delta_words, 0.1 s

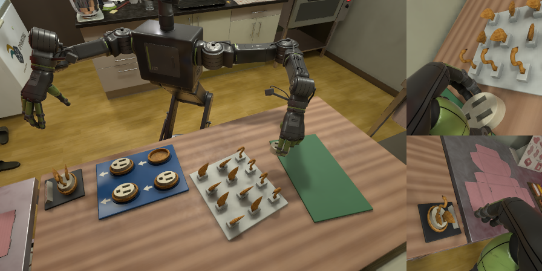R -487 478 536, 0 100 0, -30 0 -95, 96, tips 15 -12 123, 21 106 124, 4 106 125, -13 107 122, -28 104 102. L 299 608 514, 1 100 -2, 28 1 96, 44, tips 15 -16 125, 24 -75 125, 6 -75 125, -10 -43 56, -22 -41 51. Base. Camera 728, 1 73 68, 100 -2 0

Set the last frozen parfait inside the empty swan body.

R up 1 L left 57 up 12 away 1 cw 16 close 15t501491499i499505499m500505499r499499500l501501500 B500500500
